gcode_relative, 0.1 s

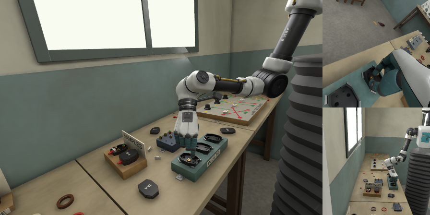R 435 -199 67, 0 0 -100, 50 87 0, 5, tips 15 33 124, 16 60 125, 7 45 63, -10 43 56, -22 42 51. Base. Camera 639 215 375, -25 -92 -30, -95 28 -9

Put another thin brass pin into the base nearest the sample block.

G91 G1 X3.7 Y-13.4 Z4.4 A0.0 B0.0 C0.0 S7.9
M100 (middle) 0.0 0.0 2.6
M100 (ring) 0.2 -1.8 2.8
M100 (little) 0.1 -1.0 1.9
